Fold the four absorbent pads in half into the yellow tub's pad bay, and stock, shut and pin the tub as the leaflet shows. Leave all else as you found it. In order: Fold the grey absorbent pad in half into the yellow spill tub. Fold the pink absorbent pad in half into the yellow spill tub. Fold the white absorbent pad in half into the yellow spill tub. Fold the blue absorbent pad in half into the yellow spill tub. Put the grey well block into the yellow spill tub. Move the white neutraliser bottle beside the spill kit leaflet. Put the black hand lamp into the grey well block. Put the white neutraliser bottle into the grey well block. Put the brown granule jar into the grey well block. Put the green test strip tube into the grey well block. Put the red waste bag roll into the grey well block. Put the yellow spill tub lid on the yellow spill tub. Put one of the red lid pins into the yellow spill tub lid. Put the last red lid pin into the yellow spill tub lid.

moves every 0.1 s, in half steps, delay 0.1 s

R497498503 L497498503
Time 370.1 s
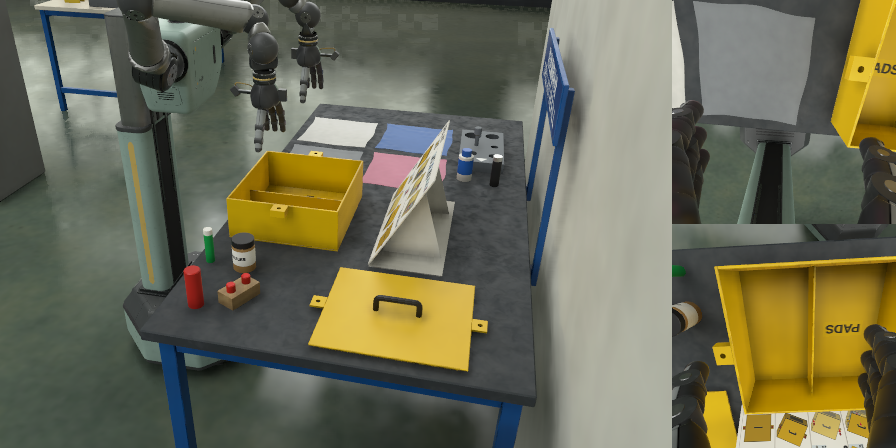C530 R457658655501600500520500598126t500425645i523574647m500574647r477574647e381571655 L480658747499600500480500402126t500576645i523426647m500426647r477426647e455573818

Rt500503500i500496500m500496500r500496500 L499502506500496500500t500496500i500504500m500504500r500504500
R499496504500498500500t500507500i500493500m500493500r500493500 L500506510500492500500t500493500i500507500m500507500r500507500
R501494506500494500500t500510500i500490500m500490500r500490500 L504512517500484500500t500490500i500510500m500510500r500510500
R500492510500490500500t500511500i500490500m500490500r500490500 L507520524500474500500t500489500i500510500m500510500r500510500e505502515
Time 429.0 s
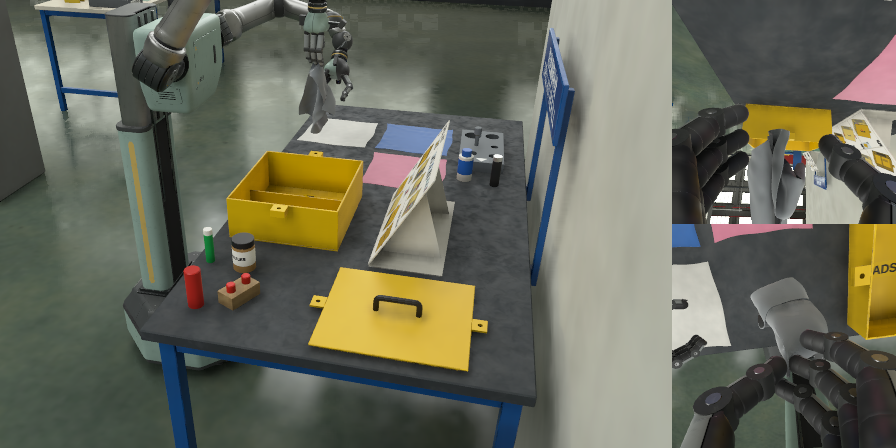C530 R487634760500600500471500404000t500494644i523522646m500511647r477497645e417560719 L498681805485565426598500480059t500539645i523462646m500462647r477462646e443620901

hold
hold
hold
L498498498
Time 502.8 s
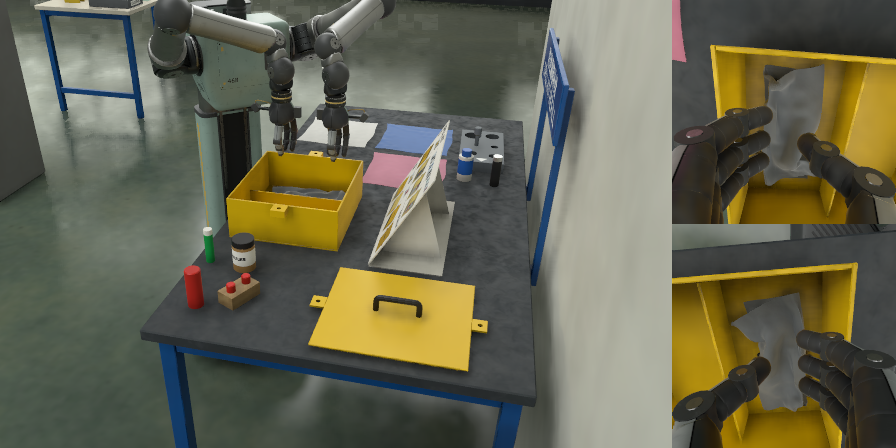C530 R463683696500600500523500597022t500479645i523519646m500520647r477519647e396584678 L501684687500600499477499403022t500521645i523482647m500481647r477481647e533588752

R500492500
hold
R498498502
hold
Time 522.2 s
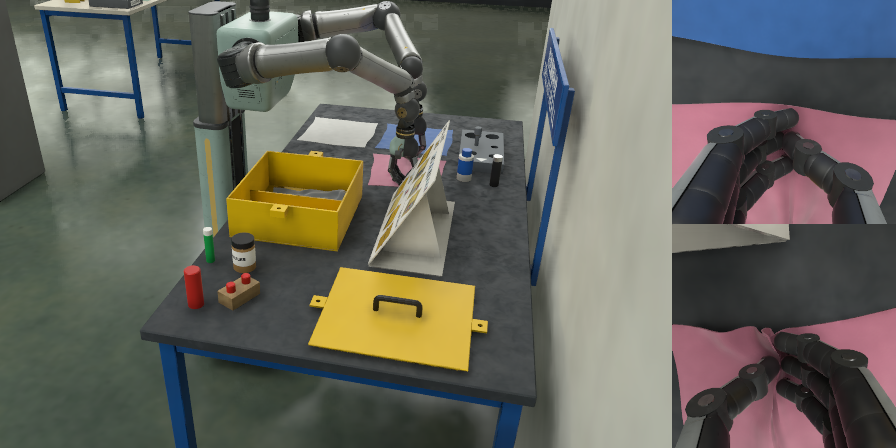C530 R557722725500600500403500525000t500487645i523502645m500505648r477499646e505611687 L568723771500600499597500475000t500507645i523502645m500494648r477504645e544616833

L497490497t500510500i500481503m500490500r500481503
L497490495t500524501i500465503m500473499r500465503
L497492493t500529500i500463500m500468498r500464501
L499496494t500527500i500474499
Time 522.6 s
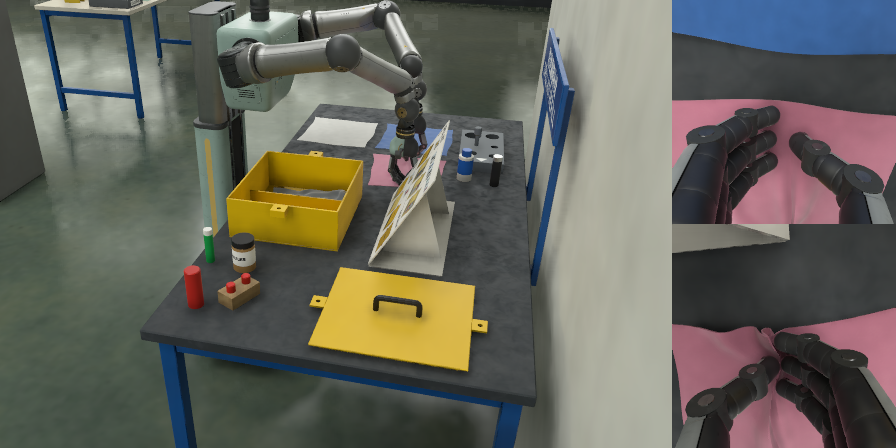C530 R557722725500600500403500525000t500487645i523502645m500505648r477498646e505611687 L568721770500600499597500475021t500518646i523481648m500480648r477482648e544615833

L499498496r500485499
Lt500510499
L498498500m500498500
Li500499500
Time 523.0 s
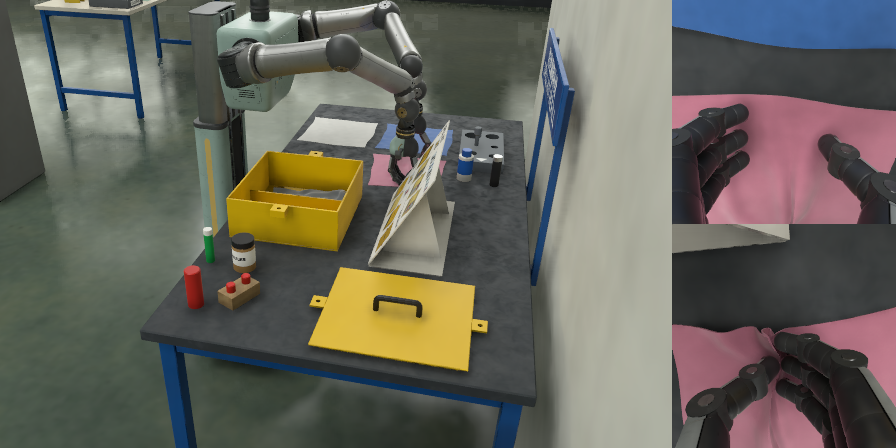C530 R557722725500600500403500525000t500487645i523502645m500505648r477498646e505611687 L568721769500600499597500475060t500539645i523462647m500461646r477462647e544615832

hold
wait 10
L498502500
L498508500
L498510502
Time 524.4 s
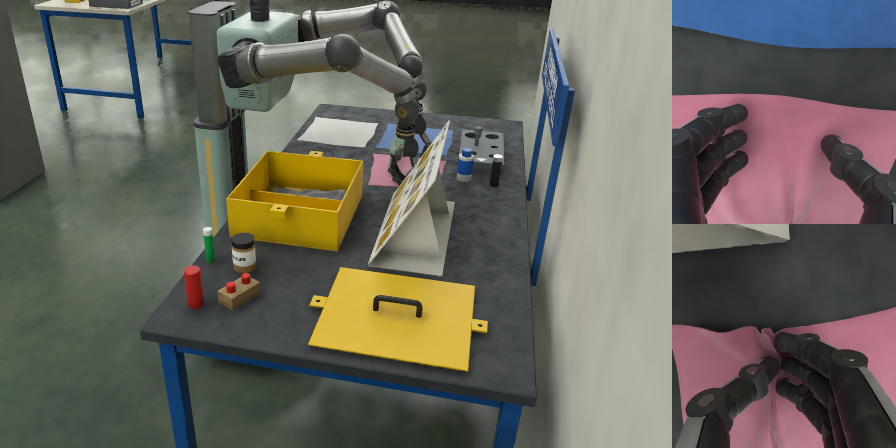C530 R557722725500600500403500525000t500487645i523502645m500505648r477498646e505611687 L568722769500600499597500475062t500541645i523461647m500461646r477461647e544615832

L498506502
L498502502
hold
hold
Li500499500
hold
L498502500
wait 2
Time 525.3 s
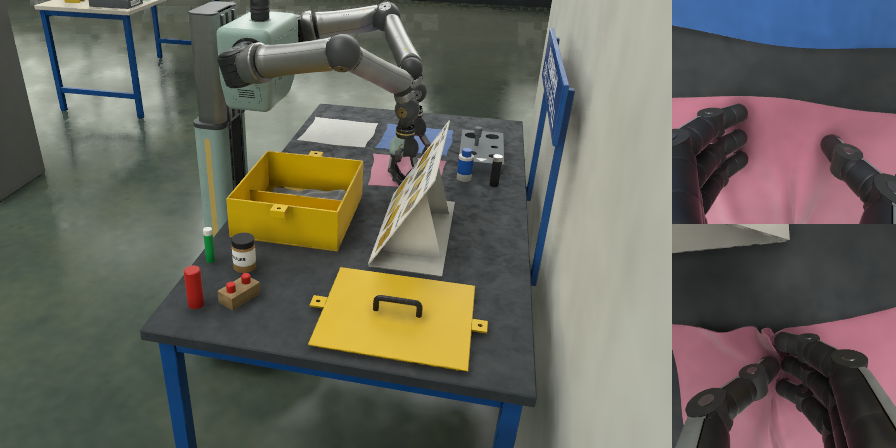C530 R557722725500600500403500525000t500487645i523502645m500505648r477498646e505611687 L568723769500600500597500475062t500541645i523461647m500461646r477461647e545617832

Lt500496500i500503500m500503500r500504500
Lt500495500i500505500m500505500r500505500
hold
Lt500495500i500505500m500505500r500505500
Lt500495500i500505500m500505500r500505500
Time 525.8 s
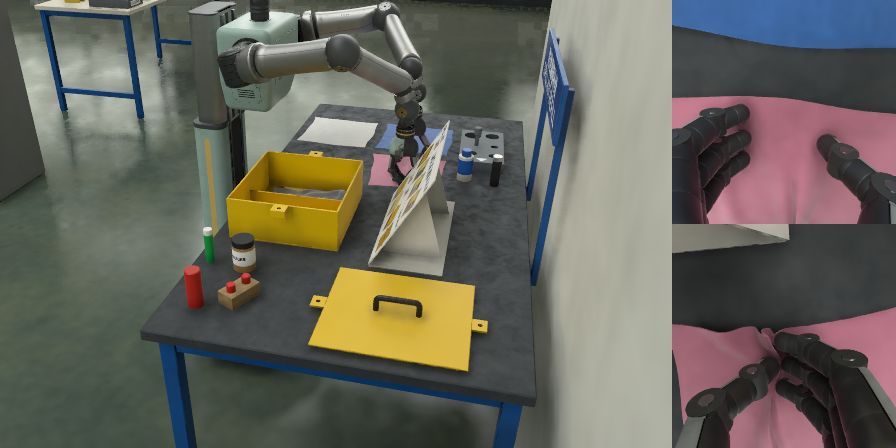C530 R557722725500600500403500525000t500487645i523502645m500505648r477498645e505611687 L568723769500600500597500475054t500537645i523463647m500465646r477463647e544617832

Lt500495500i500505500m500505500r500505500
Lt500495500i500505500m500505500r500505500
Lt500495500i500505500m500505500r500505500
Lt500495500i500505500m500505500r500506500
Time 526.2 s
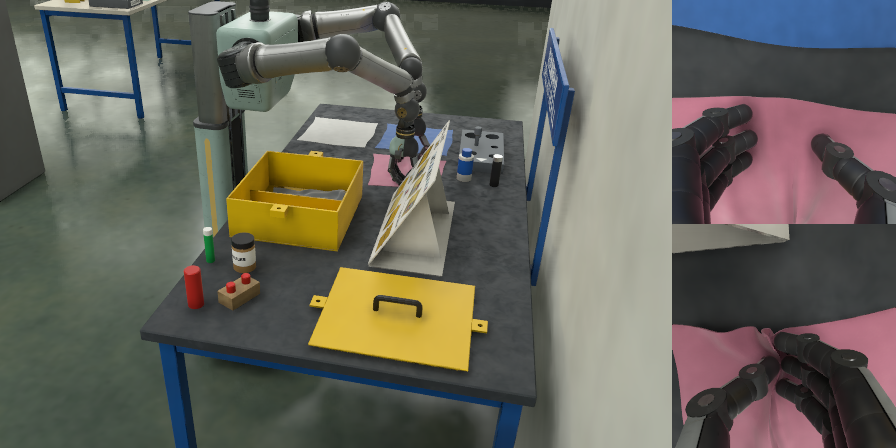C530 R557722725500600500403500525000t500487645i523502645m500505648r477498645e505611687 L567723769500600500597500475044t500532645i523465647m500470647r477465647e545617832

Lt500495500i500505500m500505500
Lt500495500i500505500m500505500r500506500
Lt500495500i500505500m500505500
Lt500495500i500505500m500505500r500506499
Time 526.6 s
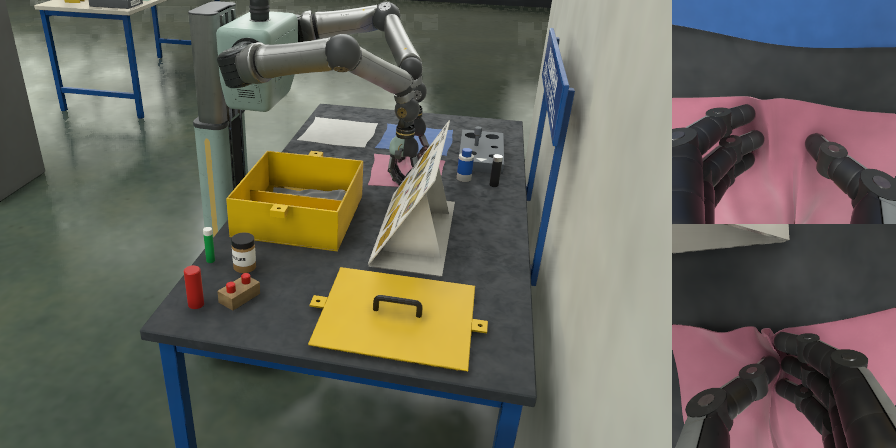C530 R557722725500600500403500525000t500487645i523502645m500505648r477498645e505611687 L567723769500600500597500475033t500527645i523468647m500476647r477467647e544617832

Lt500495500i500506500m500505500r500506499
Lt500495500m500505500r500506499
Lt500495500i500501500m500505500r500505500
Lt500495500m500505500r500505500
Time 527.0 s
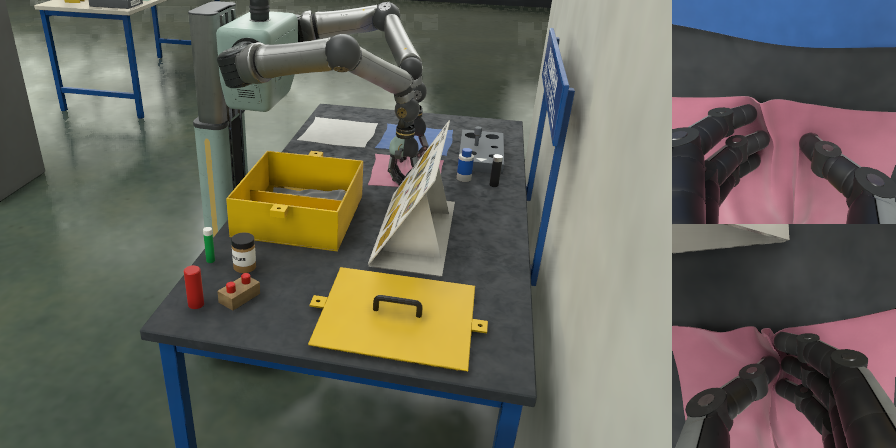C530 R557722725500600500403500525000t500487645i523502645m500505648r477498645e505611687 L567723769500600500597500475024t500522645i523469647m500481647r477473646e544617832

Lt500494500m500505500r500505500
Lt500494500m500506500r500505500
L500502502t500494500m500506500r500505500
Lt500494499m500506499r500505500
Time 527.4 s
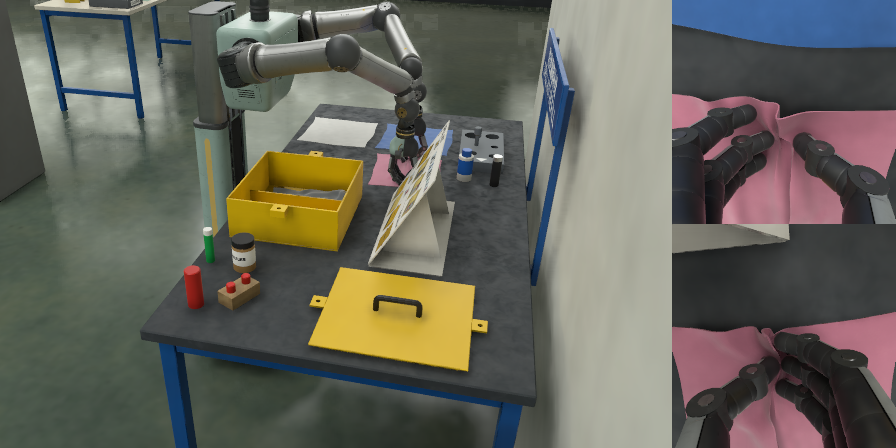C530 R557722725500600500403500525000t500487645i523502645m500505648r477498645e505611687 L568723769500600500597500475014t500516645i523469647m500484647r477479646e544617832

Lt500494500m500507499r500505500
Lt500495500m500502499r500505500
Lt500495500r500505500
Lt500495500r500505500
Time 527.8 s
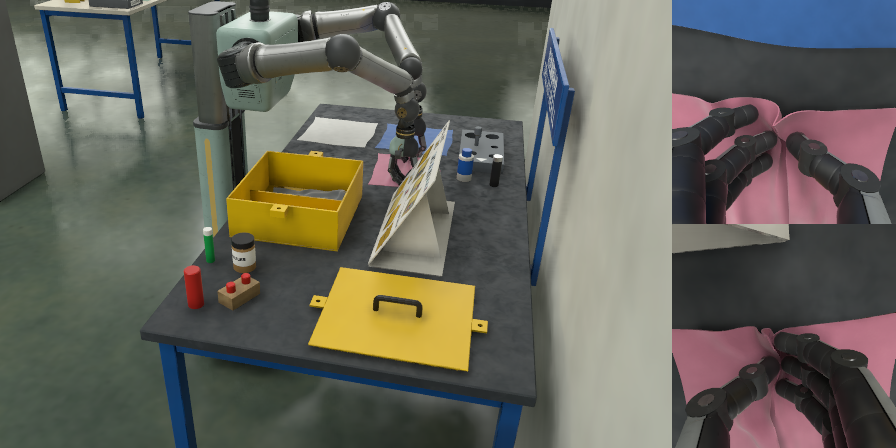C530 R557722725500600500403500525000t500487645i523502645m500505648r477498645e505611687 L568723769500600500597500475007t500511645i523470647m500486647r477485647e545617832

Lt500494500r500505500
Lt500494500r500505500
Lt500498499r500505500
Lm500501500r500505500
